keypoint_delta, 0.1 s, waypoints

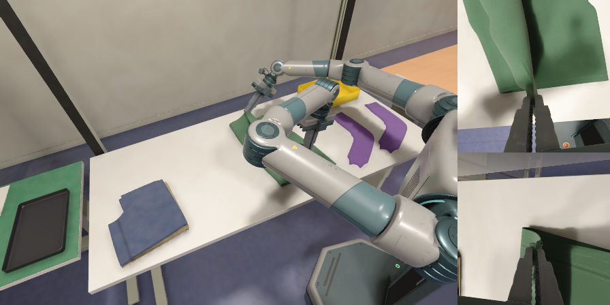R 28 793 1093, -63 74 -24, 69 67 27, 5. L 245 724 711, -11 99 -4, 92 12 36, 5. Base. Camera 886, -7 71 70, 100 9 0

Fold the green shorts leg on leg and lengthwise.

R516520508502504502496498499 L530531516500500500509501503 B500500500
